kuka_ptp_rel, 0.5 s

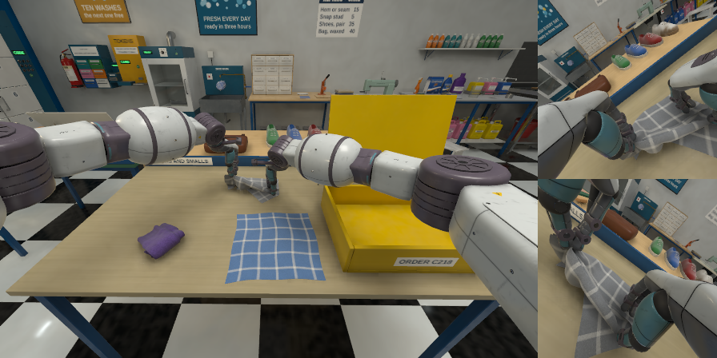R joints 117 19 -96 64 61 -55 51, 993 -18 21, 0 0 -100, 100 9 0, 34, tips 21 26 154, 34 81 155, 9 80 155. L joints 127 29 -104 65 -102 49 -144, 1008 156 91, 0 -1 -100, -99 14 0, 0, tips 21 -46 154, 32 -60 154, 10 -62 155. Torso joints 367. Base. Head 0 32. Camera 245 0 520, 85 0 -52, 0 -100 0

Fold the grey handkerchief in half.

R: GRIP(11.9)
R: SET_thumb({thumb_x 0.3, thumb_y 5.7, thumb_z 0.0})
R: SET_index({index_x 0.1, index_y -10.3, index_z -0.3})
R: SET_middle({middle_x 0.0, middle_y -8.7, middle_z -0.2})
